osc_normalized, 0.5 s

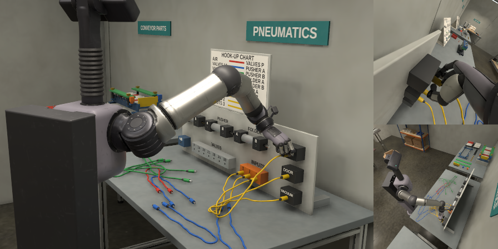R 561 -403 1048, 33 -19 -92, -51 -86 0, 8, tips 12 26 89, 14 57 93, 5 37 53, -8 36 48. Base. Camera -837 -831 1488, 84 50 -23, 51 -86 1

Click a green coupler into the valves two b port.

[-0.159, 0.086, 0.112, 0.000, 0.000, 0.000, 0.60, 0.015, -0.025, 0.001, 0.000, 0.025, -0.008, 0.000, -0.002, 0.047, 0.000, -0.007, 0.042, 0.000, 0.000, 0.000]
